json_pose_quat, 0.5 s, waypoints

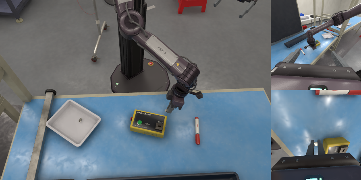R 542 -262 39, -1 -28 -96, 71 -68 19, 11. L 462 74 414, 11 -90 -43, -99 -8 -8, 110. Camera 819 -696 923, -44 35 -83, 61 79 1
{"right": {"position": [0.542, -0.262, 0.039], "rotation": [0.129, 0.913, 0.382, -0.060], "gripper": 0.011}, "left": {"position": [0.462, 0.074, 0.414], "rotation": [0.337, 0.607, -0.589, 0.414], "gripper": 0.110}}

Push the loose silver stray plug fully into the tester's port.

{"right": {"position": [0.544, -0.276, 0.072], "rotation": [0.264, 0.949, 0.162, 0.059], "gripper": 0.000}, "left": {"position": [0.462, 0.075, 0.414]}}
